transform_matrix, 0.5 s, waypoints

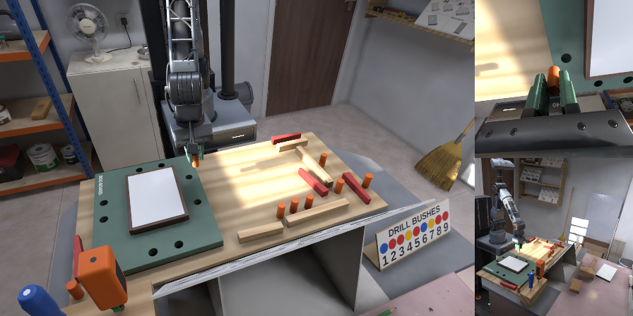R 355 -70 964, 0 1 -100, 0 -100 -1, 18. Base. Camera 932 -168 1420, -72 28 -63, 35 94 1
matrix: 1.000 -0.002 0.001 0.355 -0.002 -1.000 0.013 -0.070 0.001 -0.013 -1.000 0.964; gripper: 0.018
base: 0.000 0.000 0.000

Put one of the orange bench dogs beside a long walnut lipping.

matrix: 1.000 -0.001 -0.001 0.352 -0.001 -1.000 0.004 -0.092 -0.001 -0.004 -1.000 0.940; gripper: 0.012
